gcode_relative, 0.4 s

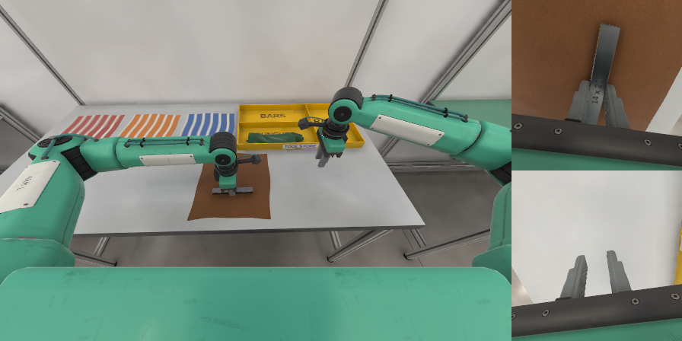R 525 -227 908, 0 0 -100, 100 2 0, 27. L 458 85 823, 0 -1 -100, -100 -4 0, 20. Base. Head 0 52. Camera 131 -1 1357, 61 0 -79, 0 -100 0

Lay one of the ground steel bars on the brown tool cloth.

T2 G91 G1 X-0.3 Y1.3 Z-4.7 A0.0 B0.0 C0.0 S0.4
